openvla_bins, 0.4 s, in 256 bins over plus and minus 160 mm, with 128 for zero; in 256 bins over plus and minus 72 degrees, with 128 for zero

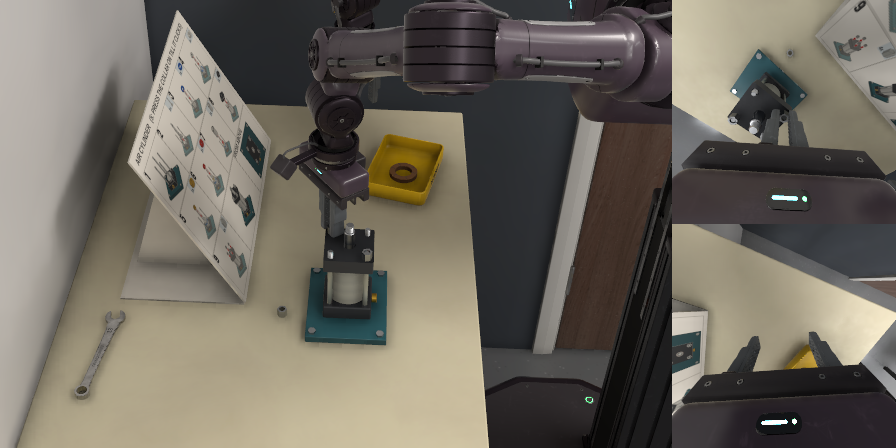R 29 -224 1898, -2 76 65, 92 -24 30, 70. L -5 -1 1542, -2 76 65, -55 -55 63, 12. Base. Camera 1995, 2 -76 -65

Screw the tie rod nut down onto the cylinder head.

128 128 128 128 128 128 163 128 128 128 127 197 187 0 128 128 128
